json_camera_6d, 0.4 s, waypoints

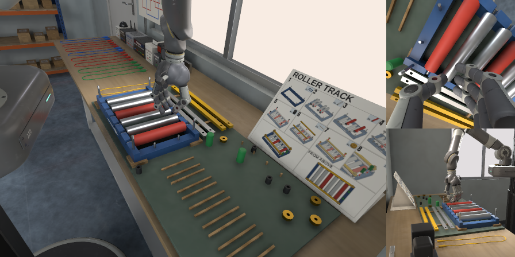R -81 -79 841, -12 80 59, -90 -35 28, 14, tips 0 -19 175, 30 18 178, 0 18 177, -30 17 178. Base. Camera 1363, 8 -81 -58
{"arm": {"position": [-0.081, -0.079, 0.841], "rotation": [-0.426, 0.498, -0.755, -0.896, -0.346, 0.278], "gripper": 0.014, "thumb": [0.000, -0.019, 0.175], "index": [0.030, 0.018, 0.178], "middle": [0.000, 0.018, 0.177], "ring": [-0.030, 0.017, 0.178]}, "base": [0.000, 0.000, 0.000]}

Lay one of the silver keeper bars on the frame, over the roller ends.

{"arm": {"position": [-0.051, -0.124, 0.907], "rotation": [0.164, 0.586, -0.794, -0.980, 0.002, -0.201], "gripper": 0.014, "thumb": [0.000, -0.020, 0.176], "index": [0.030, 0.018, 0.178], "middle": [0.000, 0.018, 0.178], "ring": [-0.030, 0.018, 0.178]}, "base": [0.000, 0.000, 0.001]}
